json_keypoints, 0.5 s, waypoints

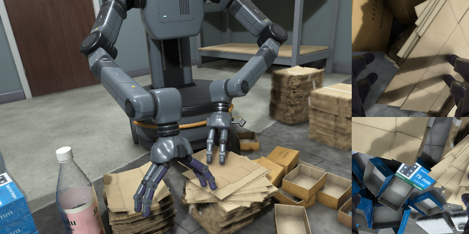R 786 -210 177, 30 -2 -95, -34 93 -13, 151, tips 22 -108 162, 22 109 162, -22 108 162, -22 -108 162. L 561 2 132, 41 -25 -88, 75 -45 48, 138, tips 22 80 176, 22 -77 176, -22 -77 176, -22 80 176. Camera 1359 -318 636, -91 20 -35, 24 97 -9
{"right": {"points": [749.9, -207.4, 291.1, 814.9, -289.9, 187.7, 756.9, -130.3, 165.6], "thumb": [22.1, -108.2, 161.8], "index": [22.1, 108.9, 162.0], "middle": [-22.1, 107.8, 162.4], "ring": [-22.1, -107.8, 162.4]}, "left": {"points": [511.8, 31.7, 236.7, 620.4, -34.3, 169.8, 502.4, 37.3, 93.5], "thumb": [22.1, 79.5, 175.7], "index": [22.1, -77.3, 176.1], "middle": [-22.1, -77.3, 176.1], "ring": [-22.1, 79.7, 175.7]}}

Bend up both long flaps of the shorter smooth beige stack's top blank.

{"right": {"points": [749.5, -206.4, 288.6, 814.9, -289.8, 186.1, 757.0, -130.4, 162.5], "index": [22.1, 107.6, 162.4], "middle": [-22.1, 108.4, 162.0], "ring": [-22.1, -108.5, 162.0]}, "left": {"points": [484.2, 48.2, 234.4, 590.9, -16.5, 165.5, 475.1, 53.6, 92.2], "thumb": [22.1, 76.2, 176.1], "index": [22.1, -77.9, 175.8], "middle": [-22.1, -77.9, 175.8], "ring": [-22.1, 75.8, 175.9]}}
